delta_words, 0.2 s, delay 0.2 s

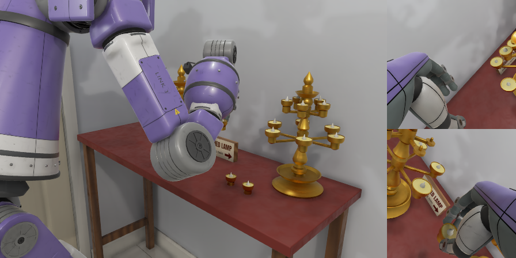R 82 237 889, 2 100 4, 29 -5 96, 23, tips 15 27 124, 25 64 126, 6 65 125, -10 43 55. L -203 79 1182, 0 100 1, -91 0 -42, 43, tips 15 -18 124, 24 -76 126, 7 -75 125, -10 -40 66. Base. Camera 431, 0 29 96, 100 -1 0

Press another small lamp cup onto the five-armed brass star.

R left 11 up 48 away 85 tipaway 1 ccw 13 close 15t504534486i497480493m500485494r500499501 L right 0 tipaway 0 close 1t500500500i500500500m499500500r500500500 B500500500
